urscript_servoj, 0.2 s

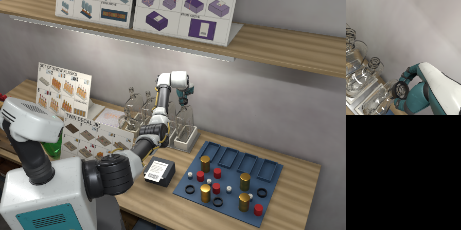R joints 58 27 45 13 -69 3, 638 -527 288, 0 0 -100, 93 -38 0, 38, tips 15 20 124, 24 72 125, 6 74 125, -10 42 56, -22 42 51. Torso joints 451. Base. Camera -670 -276 1328, 75 -11 -65, -21 -97 -8
servoj([1.0060, 0.4736, 0.7933, 0.2198, -1.1958, 0.0518])
rq_move(153)
set_thumb([0.015, 0.020, 0.124])
set_index([0.024, 0.072, 0.125])
set_middle([0.006, 0.074, 0.125])
set_ring([-0.010, 0.042, 0.056])
set_little([-0.022, 0.042, 0.051])
set_torso([0.451])
set_base([0.000, 0.000, 0.0000])

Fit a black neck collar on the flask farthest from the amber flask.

servoj([0.9826, 0.4670, 0.7636, 0.2228, -1.1434, 0.0523])
rq_move(193)
set_thumb([0.016, 0.037, 0.121])
set_index([0.023, 0.063, 0.123])
set_middle([0.006, 0.065, 0.123])
set_ring([-0.010, 0.043, 0.056])
set_little([-0.021, 0.041, 0.051])
set_base([0.000, 0.000, 0.0001])
